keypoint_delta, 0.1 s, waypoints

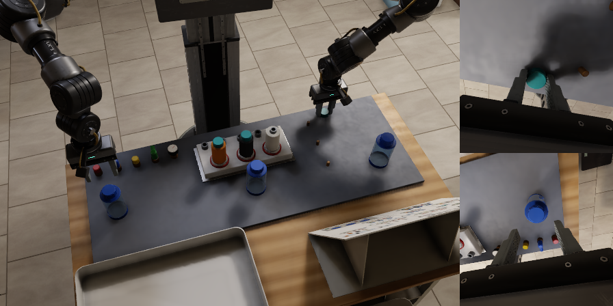R -360 991 667, 0 100 0, -96 0 -27, 59. L 288 1173 1029, 0 100 0, -96 0 -26, 31. Base. Camera 1200, -2 81 59, 100 3 0

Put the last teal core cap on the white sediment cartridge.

R500501501499499497499499497 L469459475530500507471500491 B501500501
